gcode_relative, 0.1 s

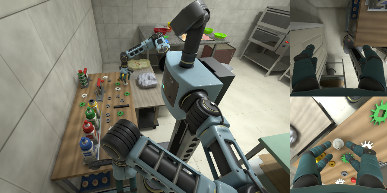R 309 -535 919, 0 0 -100, 60 80 0, 33, tips 19 -25 131, 19 24 131, -19 24 131, -19 -24 131. L 362 340 1140, 0 0 -100, 0 -100 0, 112, tips 19 66 131, 19 -66 131, -19 -66 131, -19 66 131. Base. Camera 350 501 1628, -17 -73 -66, -98 18 5

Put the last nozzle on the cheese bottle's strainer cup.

T1 G91 G1 X-0.8 Y-0.3 Z-9.2 A0.0 B0.0 C0.0 S33.3
